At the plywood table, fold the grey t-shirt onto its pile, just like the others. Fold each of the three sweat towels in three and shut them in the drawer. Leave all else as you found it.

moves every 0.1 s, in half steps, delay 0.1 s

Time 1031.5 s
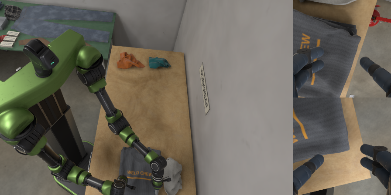C555 R491854328500600500475500403057t500463645i512536647m488536647e408812343 L544854331500600500508500400056t500537645i512464646m488464647e480798409

B503503543
B504503555
B505504565
B506505573
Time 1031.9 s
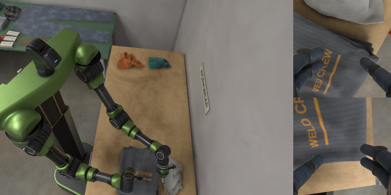C555 R503854342500600500488500401057t500463645i512536647m488536647e417812345 L555854352500600500522500402056t500537645i512464646m488464647e481798419

B505505576
B505505576
R496498502 B505505572
B505504565
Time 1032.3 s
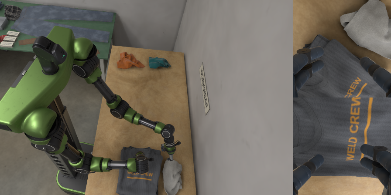C555 R519854368500600500510500401057t500463645i512536647m488536647e433812352 L566854389500600500542500409056t500537645i512464646m488464647e480798438

B504503555
B503503543
B502502529
B501501513
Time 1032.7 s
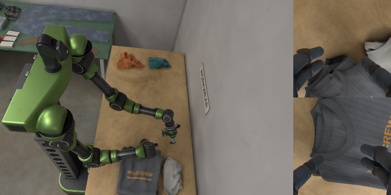C555 R526854387500600500525500403057t500463645i512536647m488536647e444812359 L570854415500600500555500417056t500537645i512464646m488464647e476798452

hold
hold
hold
hold
